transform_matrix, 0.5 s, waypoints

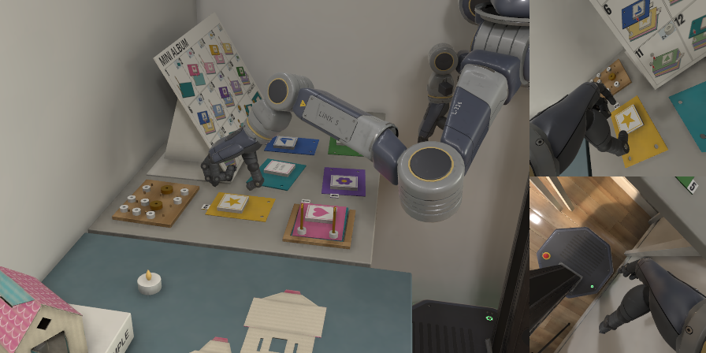R 102 -169 761, -65 4 -76, 76 7 -64, 96, tips 15 -12 123, 21 106 124, 4 106 125, -13 107 122, -28 104 102. L 549 260 844, -1 0 -100, -100 2 1, 36, tips 15 -11 112, 15 -82 114, 6 -43 74, -10 -40 66, -21 -39 60. Base. Camera 273 1249 1401, 19 -87 -46, -98 -21 0
right matrix: -0.028 0.762 -0.647 0.102 0.996 0.073 0.043 -0.169 0.080 -0.643 -0.761 0.761; gripper: 0.096; thumb: 0.015 -0.012 0.123; index: 0.021 0.106 0.124; middle: 0.004 0.106 0.125; ring: -0.013 0.107 0.122; little: -0.028 0.104 0.102
left matrix: -0.022 -1.000 -0.005 0.549 -1.000 0.022 0.000 0.260 0.000 0.005 -1.000 0.844; gripper: 0.036; thumb: 0.015 -0.011 0.112; index: 0.015 -0.082 0.114; middle: 0.006 -0.043 0.074; ring: -0.010 -0.040 0.066; little: -0.021 -0.039 0.060
base: 0.000 0.000 0.000

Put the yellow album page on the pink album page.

right matrix: -0.028 0.762 -0.647 0.102 0.996 0.074 0.045 -0.169 0.082 -0.643 -0.761 0.761
left matrix: -0.022 -1.000 0.000 0.549 -1.000 0.022 0.001 0.261 -0.001 0.000 -1.000 0.804; little: -0.021 -0.039 0.059
